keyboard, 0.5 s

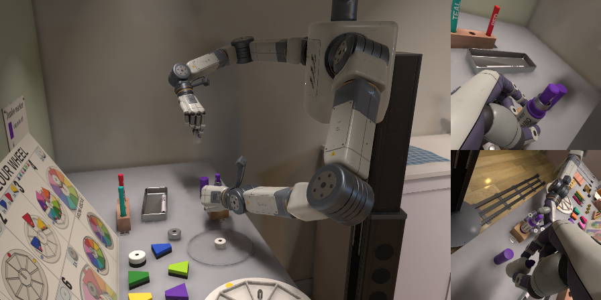R -103 346 1320, 0 100 0, 52 0 -85, 10, tips 15 30 124, 16 65 125, 7 45 63, -10 43 56, -22 42 51. L -26 491 1108, 13 44 89, 99 0 -14, 15, tips 15 -26 125, 15 -69 126, 6 -43 74, -10 -40 66, -21 -39 59. Camera 568, 0 30 95, 100 0 0

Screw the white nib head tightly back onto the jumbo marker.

R> d18 f5 s49 q20 x10 L> x15 thumb 5 -40 -20 index 8 43 -22 middle 0 0 -4 ring 0 0 -4 little 1 -1 -3
